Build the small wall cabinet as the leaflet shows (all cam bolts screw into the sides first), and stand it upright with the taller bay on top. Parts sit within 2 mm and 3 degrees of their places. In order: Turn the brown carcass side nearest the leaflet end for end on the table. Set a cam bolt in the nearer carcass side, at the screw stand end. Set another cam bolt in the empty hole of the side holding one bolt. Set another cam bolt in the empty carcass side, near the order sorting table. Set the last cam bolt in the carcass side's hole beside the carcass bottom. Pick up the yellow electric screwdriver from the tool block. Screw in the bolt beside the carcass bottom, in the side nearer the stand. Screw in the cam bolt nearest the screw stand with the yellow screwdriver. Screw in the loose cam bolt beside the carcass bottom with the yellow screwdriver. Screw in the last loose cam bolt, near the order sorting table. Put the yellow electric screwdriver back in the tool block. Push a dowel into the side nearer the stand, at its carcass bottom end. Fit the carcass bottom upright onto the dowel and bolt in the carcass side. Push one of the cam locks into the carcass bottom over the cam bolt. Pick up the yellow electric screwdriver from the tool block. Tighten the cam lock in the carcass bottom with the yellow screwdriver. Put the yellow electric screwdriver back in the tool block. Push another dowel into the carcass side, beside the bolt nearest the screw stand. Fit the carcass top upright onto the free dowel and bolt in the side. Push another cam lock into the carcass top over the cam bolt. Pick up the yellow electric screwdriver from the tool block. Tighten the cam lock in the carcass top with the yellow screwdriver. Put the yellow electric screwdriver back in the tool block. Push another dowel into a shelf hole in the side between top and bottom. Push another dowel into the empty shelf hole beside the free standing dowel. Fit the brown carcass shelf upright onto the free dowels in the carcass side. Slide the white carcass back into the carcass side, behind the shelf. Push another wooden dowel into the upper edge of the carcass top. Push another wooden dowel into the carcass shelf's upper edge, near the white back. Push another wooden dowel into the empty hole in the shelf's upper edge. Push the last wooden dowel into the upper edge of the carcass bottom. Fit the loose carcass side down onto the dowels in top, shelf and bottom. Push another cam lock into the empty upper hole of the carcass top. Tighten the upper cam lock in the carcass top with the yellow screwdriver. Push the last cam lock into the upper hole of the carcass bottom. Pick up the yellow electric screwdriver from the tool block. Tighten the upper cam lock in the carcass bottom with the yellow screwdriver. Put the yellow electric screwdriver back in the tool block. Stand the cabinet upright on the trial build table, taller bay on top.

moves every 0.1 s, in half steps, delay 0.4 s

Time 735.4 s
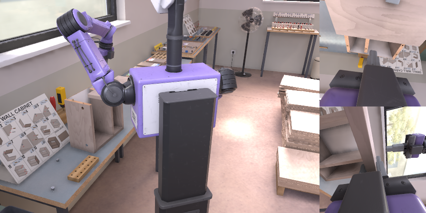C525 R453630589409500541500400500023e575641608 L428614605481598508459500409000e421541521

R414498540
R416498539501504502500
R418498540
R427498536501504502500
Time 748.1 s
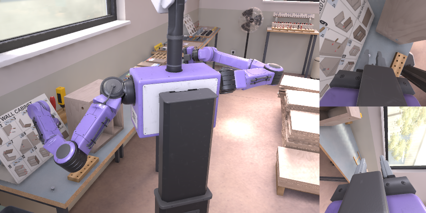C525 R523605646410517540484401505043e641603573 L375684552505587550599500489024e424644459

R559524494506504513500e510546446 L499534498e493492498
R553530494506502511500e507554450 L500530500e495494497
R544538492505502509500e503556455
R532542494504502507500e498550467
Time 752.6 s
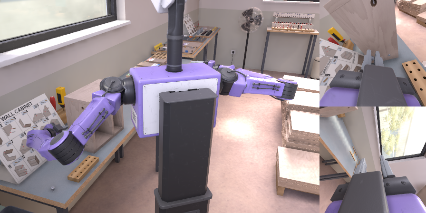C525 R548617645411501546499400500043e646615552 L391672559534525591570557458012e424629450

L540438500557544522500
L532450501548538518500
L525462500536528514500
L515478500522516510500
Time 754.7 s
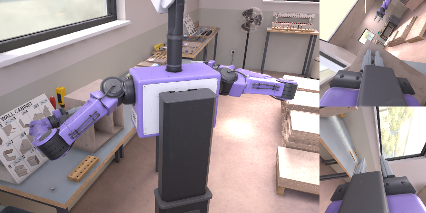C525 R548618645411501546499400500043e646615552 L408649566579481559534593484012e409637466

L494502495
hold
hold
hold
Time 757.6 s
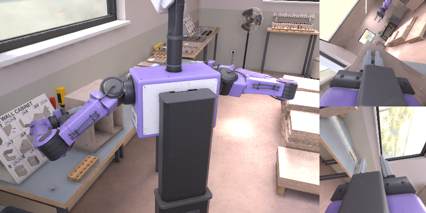C525 R547617645411501546499400500043e646615552 L409649566579481559534593484012e409637465

hold
hold
L499500498
L500500500
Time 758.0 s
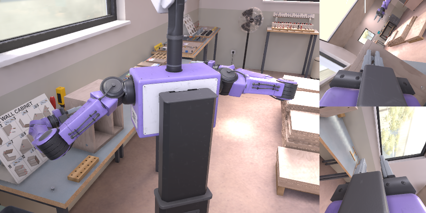C525 R548618645411501546499400500043e646615552 L408649566579482559533593484012e409636466

L503498503499498498500
L504498505501498497500
L504498505
hold
hold
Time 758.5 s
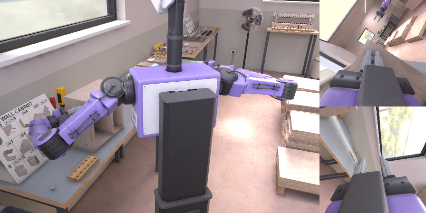C525 R548618645411501546499400500043e646615552 L408649566579482559533593484012e409636466

hold
L502498506
L505498509
hold
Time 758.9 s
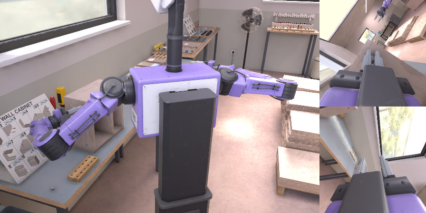C525 R547617645411501546499400500043e646615552 L408649566578481560534593484012e409637466

hold
hold
L500500500
hold
hold
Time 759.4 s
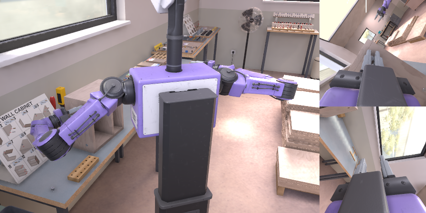C525 R548617645411501546499400500043e646615552 L409649567578481560535593484012e409637466

hold
L501500502500500500516
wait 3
L502500499
L498498492
L492496482501502502500
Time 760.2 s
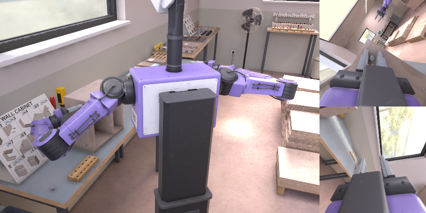C525 R547617645411501546499400500043e646615552 L409649567578481560535593485028e409637466

L490496480
hold
hold
hold
L501500502500500500472
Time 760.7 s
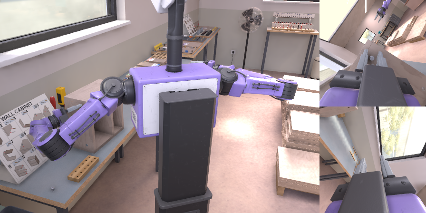C525 R548618645411501546499400500043e646615552 L408648565579481559534593485028e409636465

hold
L500500500
hold
hold
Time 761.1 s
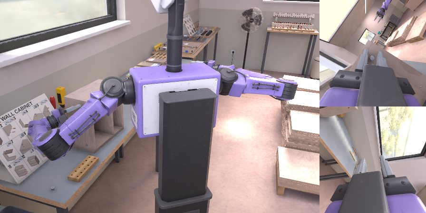C525 R548618645411501546499400500043e646615552 L407648565579481559534593485020e409636465

L504500505
L506500513
L509500516
L507500517
L506500513
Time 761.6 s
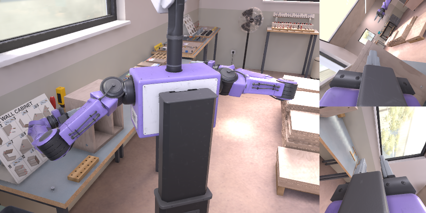C525 R547618645411501546499400500043e646615552 L407648565579481559534593485000e409636465

L506500511
hold
hold
L500500500498500501500
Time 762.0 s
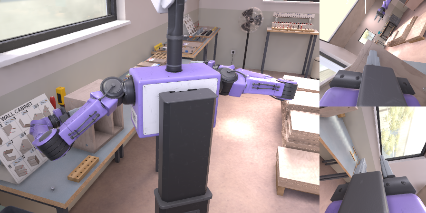C525 R547617645411501546499400500043e646615552 L409649567579481559534593485000e409637466

L494500489
L488500476
L485498465
L484500463
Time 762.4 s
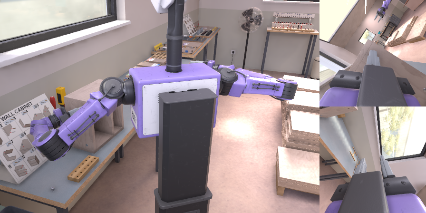C525 R547617645411501546499400500043e646615552 L409649567579481559534593485000e408637466

L485500467
L489500478
hold
hold
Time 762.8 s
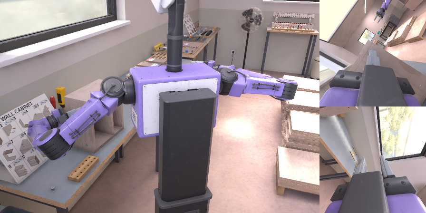C525 R548618645411501546499400500043e646615552 L407648563579482559534593484000e409636465

hold
hold
L491474505502502512500
L483450512503506529500
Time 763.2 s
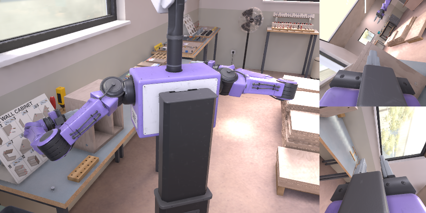C525 R548618645411501546499400500043e646615552 L405648560579482559534593484000e410635463

L466440519507514550500
L455450525510520566500
L443464526513524574500
L439476527516528577500
L437484526518532576500
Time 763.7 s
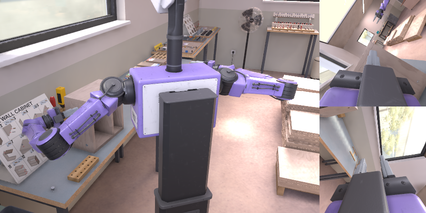C525 R547617645411501546499400500043e646615552 L404645560580486558527595484000e409634463

L438490528519536574500
L436494529518538572500
L434500531518542570500
L435504533518544570500
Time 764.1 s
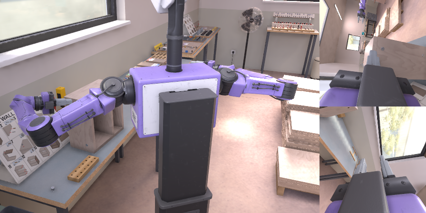C525 R547618645411501546499400500043e646615552 L395638564587518547485598490000e398624472

L436506535519548567500
L437506539519550565500
L438508543518552564500
L444508547516554564500
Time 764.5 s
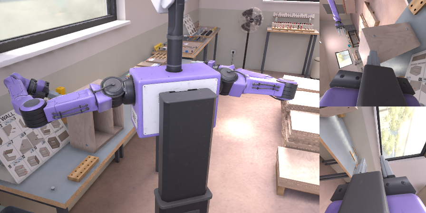C525 R548617645411501546499400500043e646615552 L382636570578555529440579512000e387610487

L447510552515556562500
L451510557513558561500
L455512563512560559500
L461512569510562558500
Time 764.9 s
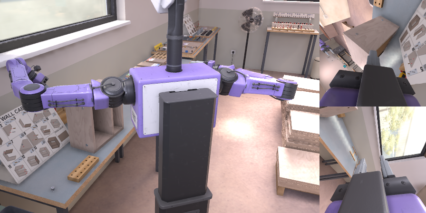C525 R547617645411501546499400500043e646615552 L372637576561577517423552537000e385603497

L468512573507562556500
L477510579505564557500
L482510583505564555500
L490510589503566556500
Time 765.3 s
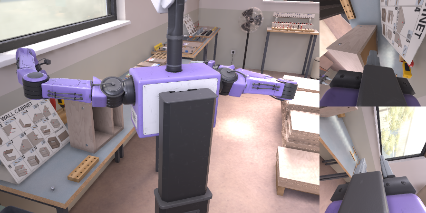C525 R547618645411501546499400500043e646615552 L364639586534594508428520567000e384596508

L500510594500564554500
L508508598498566555500
L517502601498564553500e518488564
L524498602495564552500
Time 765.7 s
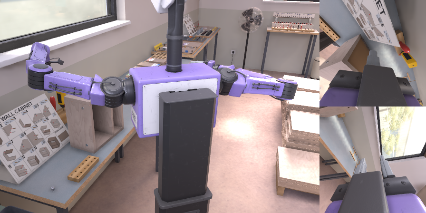C525 R547618645411501546499400500043e646615552 L359640599503600504456498590000e385590518

L531490597494558548500
L530486583494550540500
L528482562495536531500
L518488536497522518500
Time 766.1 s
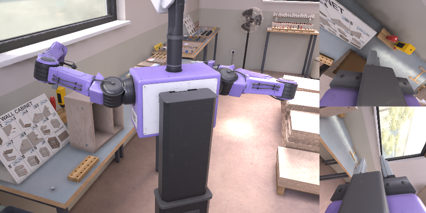C525 R547618645411501546499400500043e646615552 L360641618469595509501491600000e389587532

L509494514499510509500
L501500502
hold
L500500500
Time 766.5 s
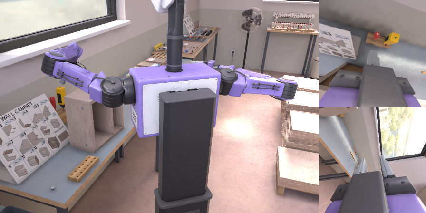C525 R548618645411501546499400500043e646615552 L365638632452586516530499595000e393584540

B501500500
B510500500
B525500500
B540500500
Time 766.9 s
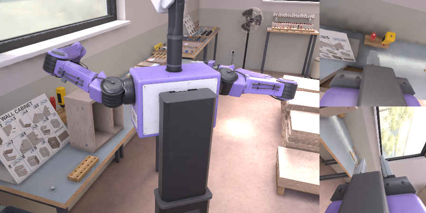C525 R547617645411501546499400500043e646615552 L365638633450585517533500594000e393584540

B549500500
B549500500
B541500500
B525500500
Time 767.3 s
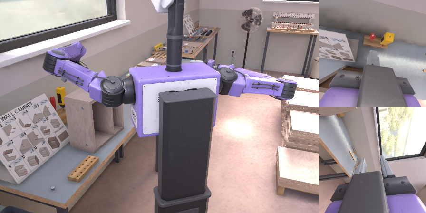C525 R547617647411500546499400499043e644615556 L365637636450585518533500594000e392584544

hold
hold
hold
hold
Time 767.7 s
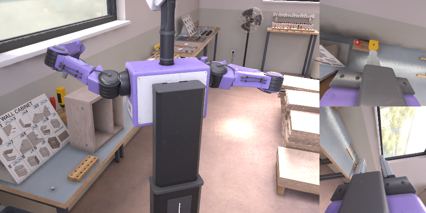C525 R540618669411501546499400501043e639615574 L358639657450585517533501594000e386584563

hold
L498532507500500500540
L500556500500500500540
L501580497500500500540
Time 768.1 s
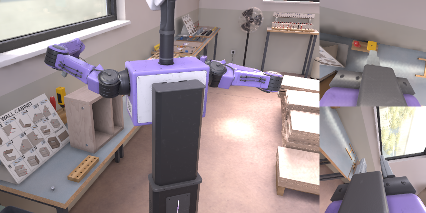C525 R541617668411500546499400500043e638615576 L358637657450585517533500594000e386584565

L500588500500500500537
L499584503
L499568504
L499540503
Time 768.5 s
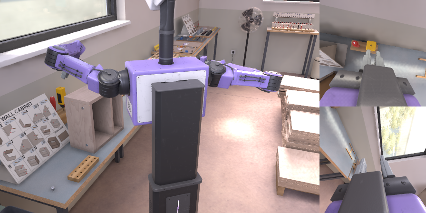C525 R540618670411501546499400500043e638615577 L358642658450585517533500594031e385585565

hold
hold
hold
hold
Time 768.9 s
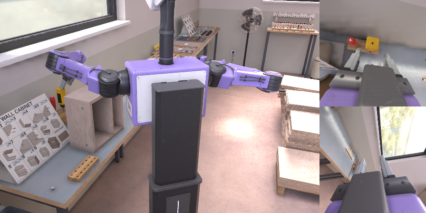C525 R540618670411501546499400500043e638615576 L358656658450585517533500595068e385590567

L486524502500498500491
L472548505503494501500
L462568506503492501500
L461568508503492501500
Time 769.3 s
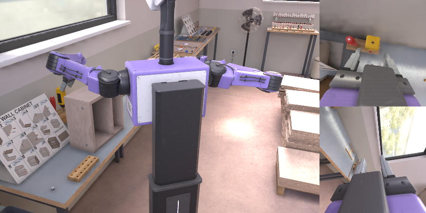C525 R540617669411501546499400500043e638615576 L358658658450585517533500594068e385591568

L465560509
L471550507502498499500
L477542505
L478536505
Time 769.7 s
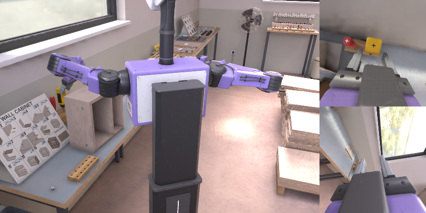C525 R540617670411501546499400500043e638615576 L354665659449585516530500595059e386594570

L485526505
hold
hold
L502500499500500500460
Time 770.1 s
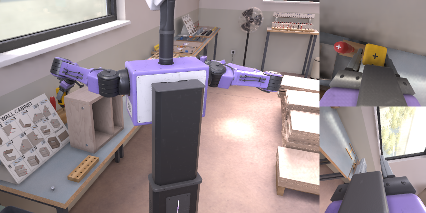C525 R540618670411501546499400500043e638615576 L348675660449585516528499596059e387600573

L501498497500500500460
L499498498500498500460
L500498500500500500490
L500498500500500500490
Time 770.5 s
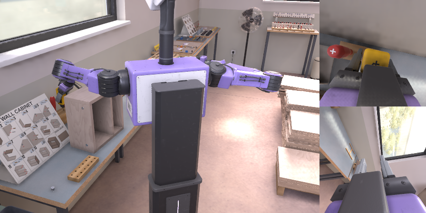C525 R540618670411501546499400500043e638615576 L346678661449585516528499596059e388602575

L502498499500500500490
hold
hold
hold
hold
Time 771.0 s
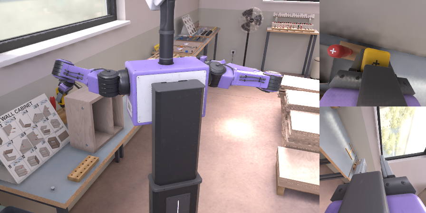C525 R540618670411501546499400500043e638615576 L346678661449585516528498596047e388602575

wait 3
L501498497
hold
hold
L501476497
L502456499
L502436499
L502432499
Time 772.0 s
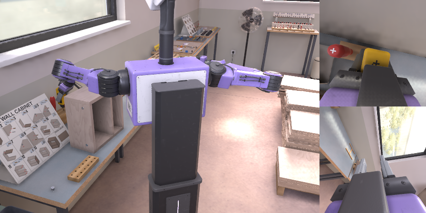C525 R540618670411501546499400500043e638615576 L346678661449585516528498596046e388602574

L502430499
L502432499e495476485
L500436500
L500444500
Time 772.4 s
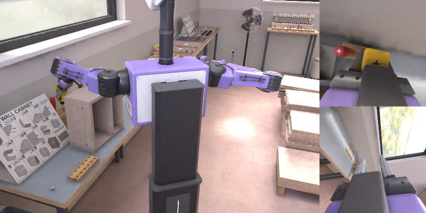C525 R540618670411501546499400500043e638615576 L347671661449585516528499596046e387599573

L500460500
hold
hold
hold
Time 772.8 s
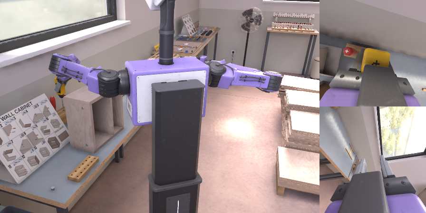C525 R540618670411501546499400500043e638615576 L347660661449585516528499596046e386595571

hold
hold
R489500478509490489460 L512480484506490486500
R474502456519480475460e500498500 L524460469511480467500
R452504429530468463460e498500507 L541432451517472448500
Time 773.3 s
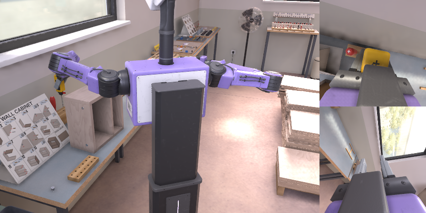C525 R540618670411501546499400500043e638615576 L347657661449585516528499596046e387593571

R436504411539460456500e499490517 L552416439522468436500
R421504403544454455500 L560402431525466427500
R409506403546452454500 L563394426524464423500
R395506405547450458487 L561390420524466423500
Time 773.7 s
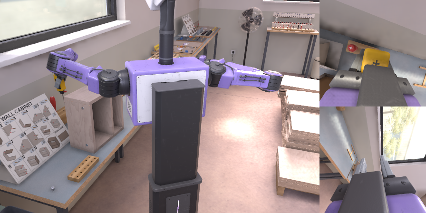C525 R537618666408506540491401493043e638614576 L349653658458589516520492598046e385592568

R383508409548450460500 L556392411524466423500
R374508414547448464500 L547400397522464424500
R368508420546450467500 L535410386520460423500
R361508426543452472500 L524426375514458424500
